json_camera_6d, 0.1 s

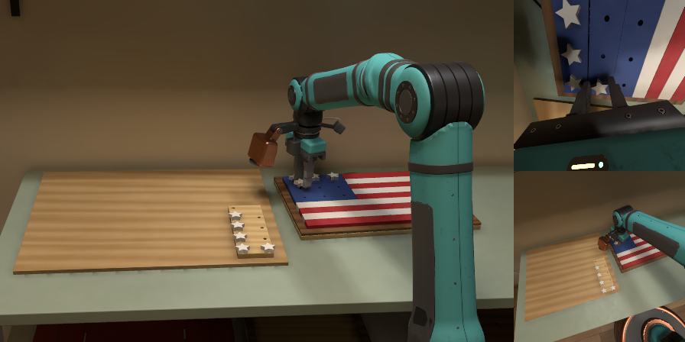R 114 21 1771, -4 90 44, 49 40 -78, 31. Camera 823, 5 -90 -43
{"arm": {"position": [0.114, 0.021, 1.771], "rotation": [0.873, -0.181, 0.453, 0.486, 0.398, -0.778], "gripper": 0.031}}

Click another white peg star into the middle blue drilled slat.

{"arm": {"position": [0.113, 0.026, 1.774], "rotation": [0.870, -0.183, 0.458, 0.492, 0.396, -0.776], "gripper": 0.021}}
